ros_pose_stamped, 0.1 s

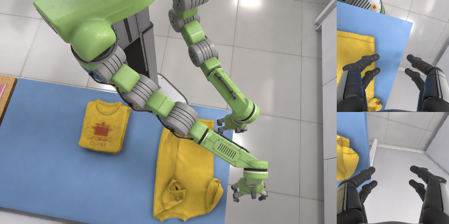R 766 -86 883, 35 -14 -93, 63 77 12, 77, tips 18 -47 147, 18 47 147, -18 47 146, -18 -47 146. L 517 78 869, 0 -1 -100, 65 76 -1, 60, tips 19 38 147, 18 -38 146, -18 -38 147, -18 38 147. Base. Camera 533 -313 2000, -22 20 -95, 69 73 -1
right_pose: {position: {x: 0.7664, y: -0.0858, z: 0.8833}, orientation: {x: 0.342, y: 0.920, z: -0.004, w: 0.189}}
right_gripper: {position: 0.0772}
right_thumb: {thumb_x: 0.0183, thumb_y: -0.0466, thumb_z: 0.1466}
right_index: {index_x: 0.0184, index_y: 0.0466, index_z: 0.1468}
right_middle: {middle_x: -0.0184, middle_y: 0.0469, middle_z: 0.1464}
right_ring: {ring_x: -0.0184, ring_y: -0.0466, ring_z: 0.1463}
left_pose: {position: {x: 0.5172, y: 0.0776, z: 0.8687}, orientation: {x: -0.349, y: -0.937, z: 0.004, w: 0.000}}
left_gripper: {position: 0.0603}
left_thumb: {thumb_x: 0.0187, thumb_y: 0.0382, thumb_z: 0.1468}
left_index: {index_x: 0.0184, index_y: -0.0381, index_z: 0.1465}
left_middle: {middle_x: -0.0184, middle_y: -0.0381, middle_z: 0.1468}
left_ring: {ring_x: -0.0184, ring_y: 0.0375, ring_z: 0.1465}
base: {forward: 0.0000, left: 0.0000, turn_left: 0.000}

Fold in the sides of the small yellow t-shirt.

right_pose: {position: {x: 0.7633, y: -0.0890, z: 0.8863}, orientation: {x: 0.342, y: 0.920, z: -0.001, w: 0.190}}
right_gripper: {position: 0.0775}
right_thumb: {thumb_x: 0.0183, thumb_y: -0.0466, thumb_z: 0.1465}
right_index: {index_x: 0.0184, index_y: 0.0469, index_z: 0.1468}
right_middle: {middle_x: -0.0184, middle_y: 0.0472, middle_z: 0.1464}
right_ring: {ring_x: -0.0184, ring_y: -0.0470, ring_z: 0.1463}
left_pose: {position: {x: 0.5138, y: 0.0748, z: 0.8707}, orientation: {x: -0.349, y: -0.937, z: 0.002, w: 0.001}}
left_gripper: {position: 0.0606}
left_thumb: {thumb_x: 0.0187, thumb_y: 0.0384, thumb_z: 0.1469}
left_index: {index_x: 0.0184, index_y: -0.0383, index_z: 0.1465}
left_middle: {middle_x: -0.0184, middle_y: -0.0380, middle_z: 0.1468}
left_ring: {ring_x: -0.0184, ring_y: 0.0381, ring_z: 0.1465}
base: {forward: -0.0009, left: -0.0007, turn_left: 0.000}
